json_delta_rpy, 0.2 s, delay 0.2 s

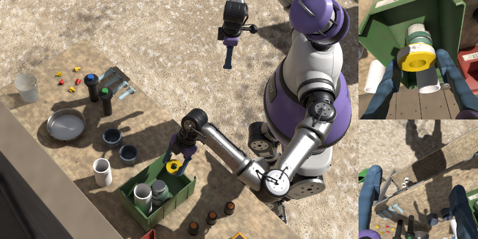R 375 33 315, 0 0 -100, 0 100 0, 100. L 549 427 169, 29 29 -91, -71 71 0, 51. Camera 549 1290 1741, -1 -56 -83, -100 -4 4

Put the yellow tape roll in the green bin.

{"right": {"position": {"x": 0.0, "y": -0.1, "z": 0.0}}, "left": {"position": {"x": 0.9, "y": 0.2, "z": -19.9}, "grip": 0.48}}
